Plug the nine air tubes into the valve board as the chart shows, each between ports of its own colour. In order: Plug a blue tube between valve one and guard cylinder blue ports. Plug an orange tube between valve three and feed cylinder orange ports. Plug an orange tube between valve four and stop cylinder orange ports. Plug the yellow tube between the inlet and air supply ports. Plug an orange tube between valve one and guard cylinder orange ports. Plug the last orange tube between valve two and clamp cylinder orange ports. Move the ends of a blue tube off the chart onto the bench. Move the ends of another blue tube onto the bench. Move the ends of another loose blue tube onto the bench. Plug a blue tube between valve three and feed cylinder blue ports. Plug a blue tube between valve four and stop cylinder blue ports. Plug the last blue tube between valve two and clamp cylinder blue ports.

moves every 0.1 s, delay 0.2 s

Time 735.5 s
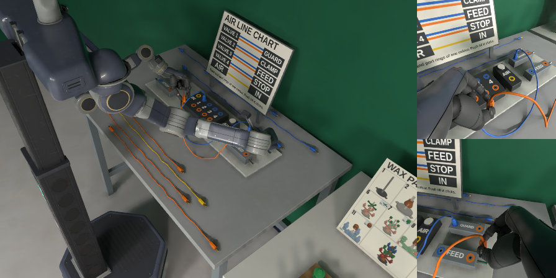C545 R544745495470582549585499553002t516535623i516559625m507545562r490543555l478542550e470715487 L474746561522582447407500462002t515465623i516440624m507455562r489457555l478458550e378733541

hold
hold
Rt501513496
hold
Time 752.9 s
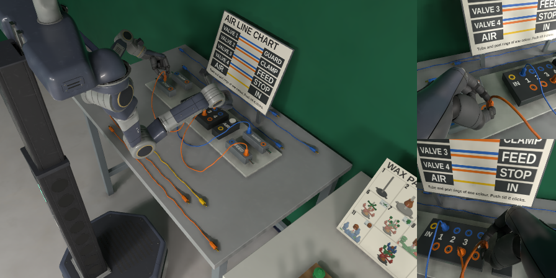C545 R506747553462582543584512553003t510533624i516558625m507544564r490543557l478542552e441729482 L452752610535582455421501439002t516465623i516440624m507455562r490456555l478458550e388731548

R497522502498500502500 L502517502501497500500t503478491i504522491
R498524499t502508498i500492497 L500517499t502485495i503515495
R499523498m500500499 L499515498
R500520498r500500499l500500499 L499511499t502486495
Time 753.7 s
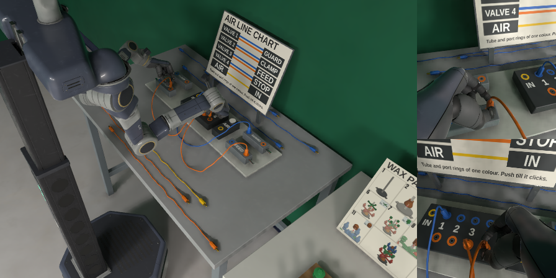C545 R503763557455581537583522552003t510534624i517558625m507545563r490542557l478542551e440729481 L456764613539582458426501433002t515465623i516440625m507455562r490456555l478458550e386731547

R499502499m500501499 L499502499
Lt501485495i502515495
Lt501481493i503518493
Rt502510497 Lt502478491i504521491
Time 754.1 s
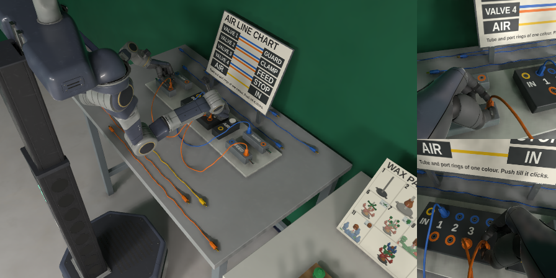C545 R503765557456581537583522552003t510534624i517558625m507545563r490543556l478542551e440729481 L456764613539582458426501433002t516465624i516441625m507455562r490456555l478458550e386731547

Rt501512496i501489496 Lt502476490i504524489
R499501499t501518494i502483493m500499501 L499502498t503473488i505527487
R499503499t501523491i503477490 L499503499t503472488i504528486
R500505499t503525490i504474488 L500504499t503473488i502528486
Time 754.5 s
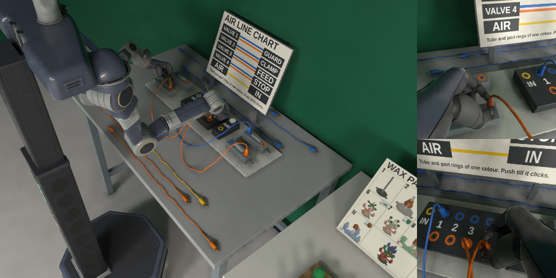C545 R503765557456581537583522552003t509534623i517558625m507545563r490543556l478542551e440729481 L456765613539582458426501433001t516464623i519441625m507455562r490456555l478458550e386731547

R500507499t505526489i504474487 L500506499t503474488i504527487
R500507500t507526490i503476488m500501499 L499507499
R500510499 L499509499
R500511499 L499511499t503475489i504526488
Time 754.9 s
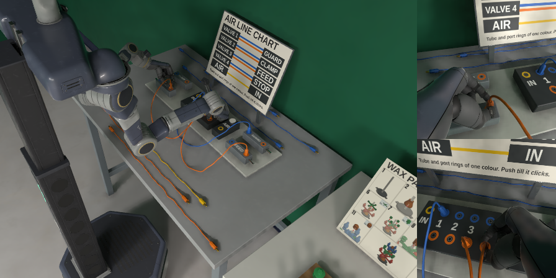C545 R503766557456581538583521552000t504535622i517554624m507545563r490543556l478542551e440729481 L456766612540582458426502433001t516464623i516441625m507455562r490456555l478458550e386731547

R499512498i502481490 L499512499
R499513498 L499510499
R498513498t516525491i502481490 L499510498
L500509498
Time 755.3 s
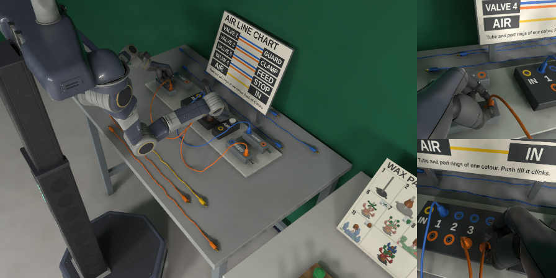C545 R503767558456581538583521552000t500536621i519550623m507545562r490543556l478542551e440729481 L456767613540581458426502433001t517464623i517441625m507455562r490456555l478458550e386731547

R499510497 L500506498t501476490
R499507498 L500503499
R499504498 L500500499
R499502498 L500499499
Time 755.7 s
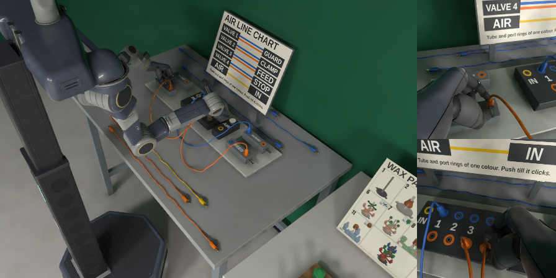C545 R503767558456581538583521552000t500536621i518550623m507545562r490543556l478542551e440729481 L455767613540581458426502433001t517464623i517441625m507455562r490456555l478458550e386731547

L500499499
hold
hold
R499504497 Lt501483494i502518493m500500499
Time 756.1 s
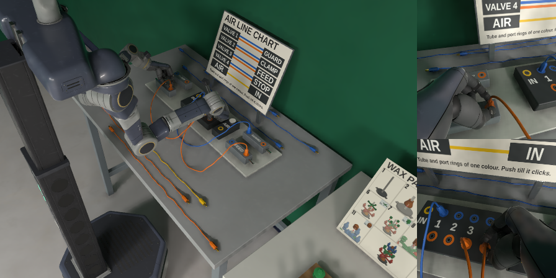C545 R503767558456581537583522551000t500536621i518551623m507545562r490543556l478542551e440729481 L456767613539582458426501433001t516464624i517441625m507455562r490456555l478458550e386732547

R499506496 Lt501490497i501511496
R499509496
R498512496
R498514496 L500500499m500500501
R497516496 Lt501486496i502515495
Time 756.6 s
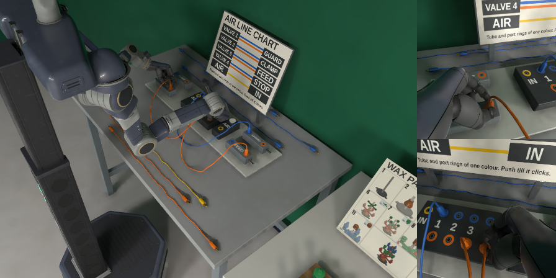C545 R504767558456581538583521552000t500536622i518550623m507545562r490543556l478542551e440729481 L456767612539582458426501433002t515465624i516440625m507455562r490456555l478458550e386731547

R497516496 Lt502484494i503518493
Lt502481493i503520492
R497513496 Lt502489496i502513495
R497510496 Lt501490497i501512496
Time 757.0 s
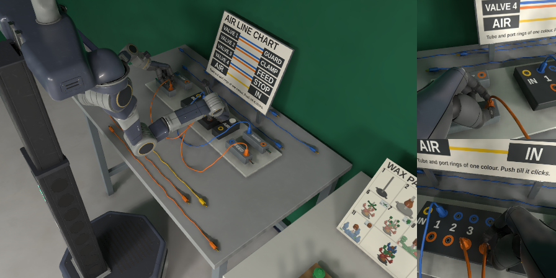C545 R504767558456581539583520551000t500535622i518549623m507545562r490543556l478542551e440729481 L455767612539582458426501433002t515464624i516440625m507455562r490456555l478458550e386731547

R497506496 Lt501489496i502514495
R497503496 Lt502485495i503516494
R498503496 Lt502482493i503518493
Lt503479492i504520492
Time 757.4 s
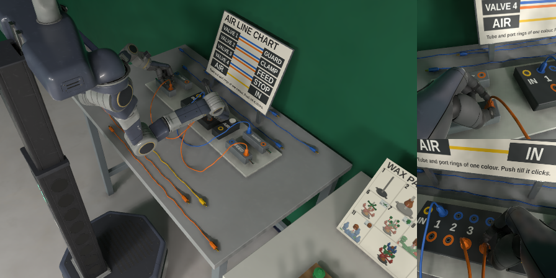C545 R504767558456581538583521551000t500536621i518550623m507545562r490543556l478542551e440730481 L456767613539582458426501433002t515465624i516441625m507455562r490456555l478458550e386731547

Lt503476490i504523490
Lt502479492i503521491
Lt501481493i501519492
R498505496 Lt501489496i502512496
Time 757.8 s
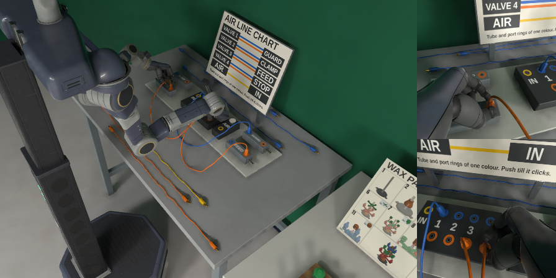C545 R503767558456581538583521552000t500536621i518550623m507545562r490543556l478542551e440730481 L456767613539582458426501433002t516464624i517441625m507455563r490456555l478458550e386732547

R498507496 Li502511497
R498509496
R498512495 Lt501489497
R498514495 Li502512496
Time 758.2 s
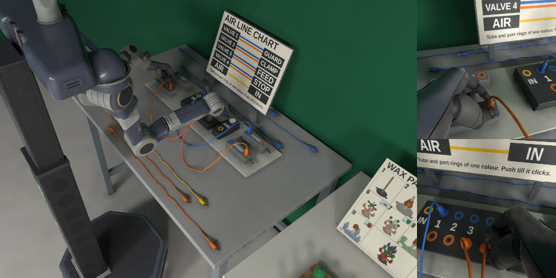C545 R503767558456581538583521552000t500536621i518550623m507545562r490543556l478542551e440730480 L456767612539582458426501433002t515465624i516440625m507455563r490456555l478458550e386731547

R497517495
R497518495
R497520495 Lt501488496i501514495
Lt502486495i502517494
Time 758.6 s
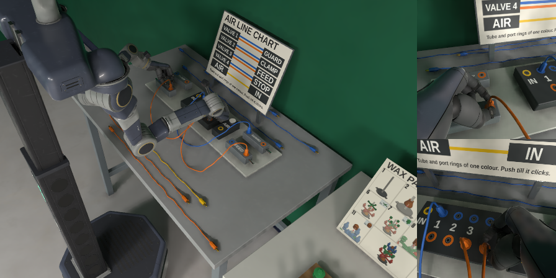C545 R504767558457581539583520551000t500535622i518549623m507545562r490543556l478542551e440729480 L455767612539582458426501433002t515464624i516440625m507455563r490456555l478458550e386731547

R496518494 Lt502483493i503519492
R496513494 Lt503480492i504522491
R496509494 Lt503478491i505524489
R497505495 Lt503475489i505526488
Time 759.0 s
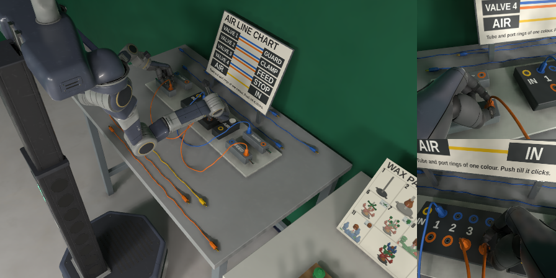C545 R504768558456581539583520551000t500535622i518548622m507545562r490543556l478542551e441729481 L456767612539582458426501433002t515464624i516441625m507455563r490456555l478458550e386731547

R497503495
R497502495 Li505525488
hold
hold
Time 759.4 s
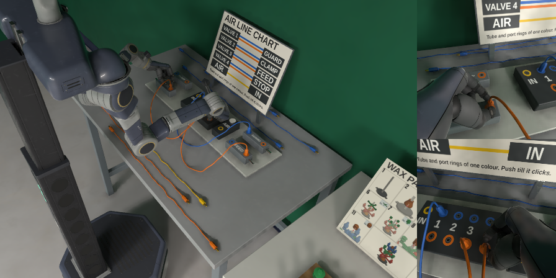C545 R504767558456581538583521552000t500536621i518550623m507545562r490543556l478542551e440730480 L456767613539582458426501433002t515464624i516441625m507455563r490456555l478458550e386732547

hold
R499502497t509512497i501491495
Rt500499500i500499500
R500501498t500498500i500501500
R500500499t501497500i500502500 Lt502482493i504519492
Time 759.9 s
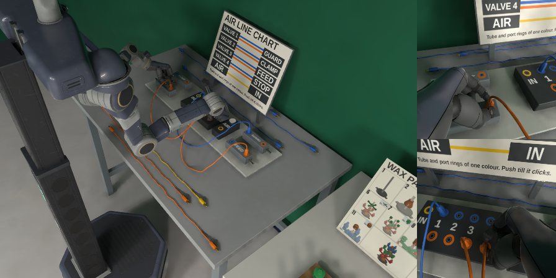C545 R503767558456581538583521552000t499536621i518550623m507545562r490543556l478542551e440730480 L456767613539582458426501433001t515464624i516441625m507455563r490456555l478458550e386732547

Rt501497500i499503500 Lt501490497i502511496
Rt506493501i499510501m500499503r500499502l500499501
Rt512492503i498513502m500498507r500500504l501498505 Lt500488496i500513495
Rt512495503i497514502m500498507r500499505l500499503 Lt500489496i501511496
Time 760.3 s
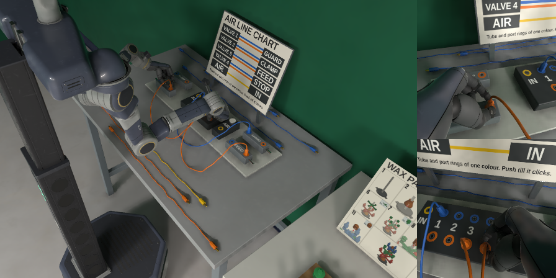C545 R503767558456581537583522552002t499532621i518554623m507545562r490543556l478542551e440729481 L456767613539582458426501433002t516465624i517441625m507455563r490456555l478458550e386731547

Rt509498502i498507501m500499507r500497505l501498506
R499499499503500498500t505501501i499502500m500500505r500497504
R498498498505500495500t503501500m500500502r500498503
R498498497507500492500m499500502r500500502l500500502
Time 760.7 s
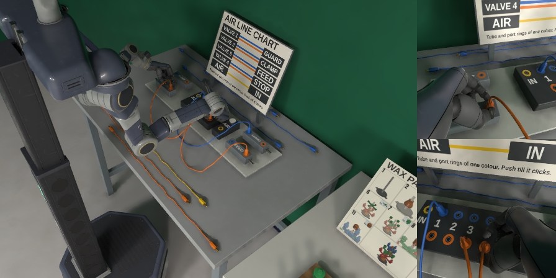C545 R503767557456581537583522552015t511526624i515568625m507543570r490542561l478540555e440729481 L456767612539582458426501433002t515465624i516440625m507455563r490456555l478458550e386731547

R498498496508500490500t502500500r500500502
R497498496507500492500t501500500
R497498497506500494500
R499499498
